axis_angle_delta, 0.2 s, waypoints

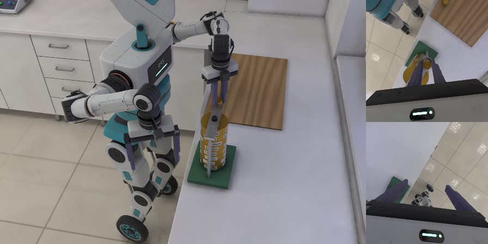R 398 -500 353, 0 0 -100, -79 -62 0, 128. L 445 -77 295, 0 0 -100, 60 80 0, 28. Base. Camera 852 -1176 1265, -34 65 -68, 90 44 -3

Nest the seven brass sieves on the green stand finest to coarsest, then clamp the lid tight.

right position: 0.0 0.0 0.0
left position: 0.0 -0.1 -0.2; rotation: 0.00 0.00 -1.00 29.5; gripper: 1.4
base: 0.0 0.0 0.0
